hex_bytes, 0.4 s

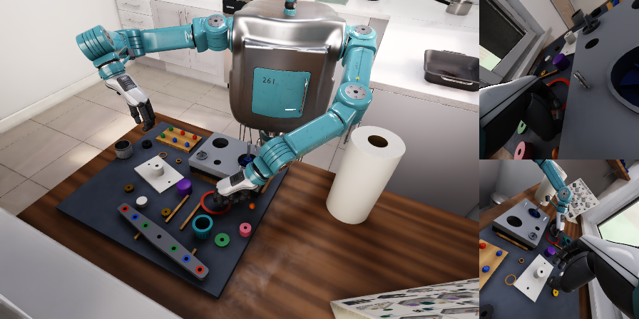R -261 465 640, -1 100 0, 75 1 -66, 27, tips 15 26 124, 24 68 125, 6 67 125. L -15 637 489, -5 100 -1, 98 5 19, 0, tips 17 -36 106, 19 -53 108, 7 -44 66. Base. Camera 650, 2 68 73, 100 -2 0

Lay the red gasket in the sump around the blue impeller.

800800800800800800B948008008008008008008008008007FC7FC6DA800800800FFF8008008008008008008008007EB800800800
